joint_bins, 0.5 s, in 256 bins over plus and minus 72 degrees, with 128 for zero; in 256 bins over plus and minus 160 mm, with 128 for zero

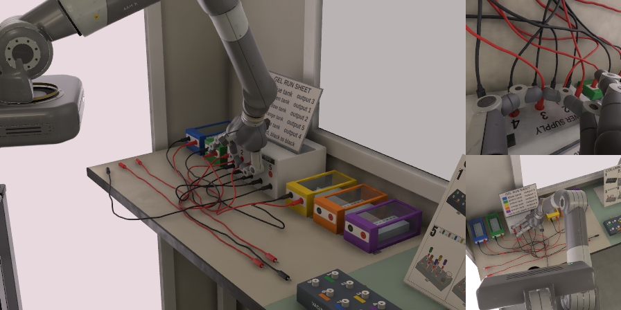R joints -8 61 15 93 14 35 -134, 561 297 849, -13 40 -91, -47 78 41, 0, tips 0 -14 158, 30 95 176, 0 8 160, -30 103 173. Torso joints 888. Base. Camera 293 -1493 1590, 13 92 -36, 99 -14 -1

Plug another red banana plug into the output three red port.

129 127 129 131 129 126 128 0 128 128 128 128 131 127 128 129 128 128 128 128 128 128 128 128
